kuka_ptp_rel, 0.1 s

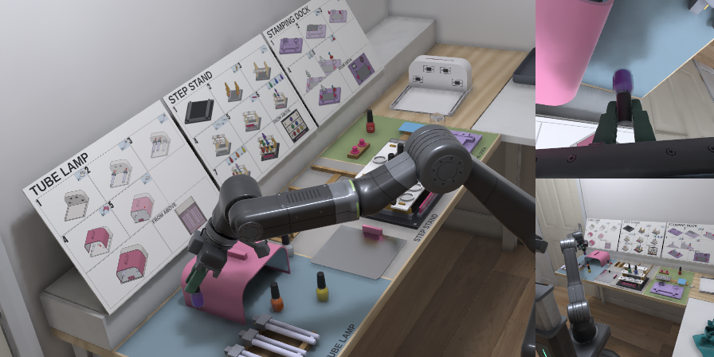R joints -36 55 35 -7 56 12, 768 406 122, 51 25 -82, -44 90 0, 17. Torso joints 283. Base. Camera -8 1401 1063, 43 -75 -50, -89 -43 -12

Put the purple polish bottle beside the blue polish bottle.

PTP_REL {A1 0.27, A2 -3.09, A3 4.10, A4 -0.73, A5 -1.07, A6 1.05}
GRIP(0.5)
